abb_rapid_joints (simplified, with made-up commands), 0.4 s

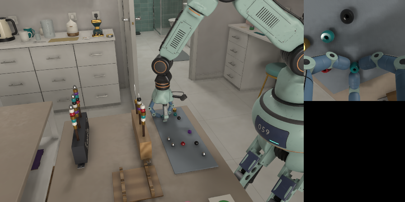R joints 36 38 105 11 30 -58, 373 -294 -1, 1 0 -100, 97 23 0, 17, tips 0 -16 132, 14 8 132, -14 8 132. Torso joints 254. Base. Camera 816 456 562, -41 -78 -48, -88 48 -3
MoveAbsJ [36.0,38.0,104.7,10.5,30.2,-58.1], v10, fine, tool0;
g_MoveTo 16.6;
Set_thumb [0.0,-16.2,132.2];
Set_index [14.2,8.0,132.2];
Set_middle [-14.2,8.1,132.3];
Set_torso [253.8];
Set_base [0.0,0.0,0.0];

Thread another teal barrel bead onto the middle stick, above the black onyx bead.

MoveAbsJ [36.0,38.0,104.7,10.6,30.1,-58.1], v10, fine, tool0;
g_MoveTo 0.0;
Set_thumb [0.0,-13.0,131.5];
Set_index [8.8,4.7,130.6];
Set_middle [-8.9,4.8,130.7];
